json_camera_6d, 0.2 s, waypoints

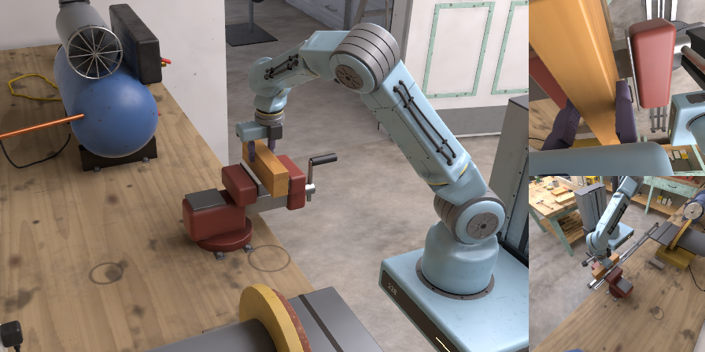R 10 -55 1434, -2 84 54, 92 -19 34, 38. Base. Camera 888, 1 -86 -52
{"arm": {"position": [0.010, -0.055, 1.434], "rotation": [-0.387, -0.501, 0.774, 0.922, -0.191, 0.337], "gripper": 0.038}, "base": [0.000, 0.000, 0.000]}

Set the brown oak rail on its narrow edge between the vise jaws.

{"arm": {"position": [0.010, -0.036, 1.445], "rotation": [-0.387, -0.502, 0.774, 0.922, -0.187, 0.340], "gripper": 0.000}, "base": [0.000, 0.000, 0.000]}
